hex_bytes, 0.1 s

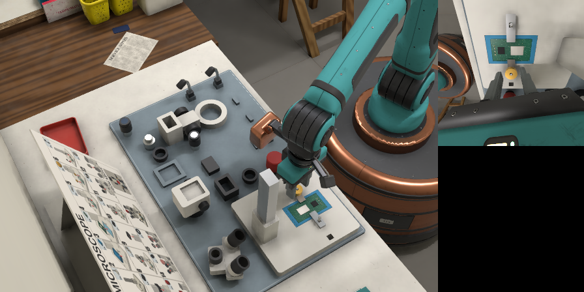R 159 1123 711, 0 100 0, -72 0 -69, 36. Camera 1183, -1 80 59, 100 2 0

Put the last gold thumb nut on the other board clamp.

7F37F87847FE8007C7ABA
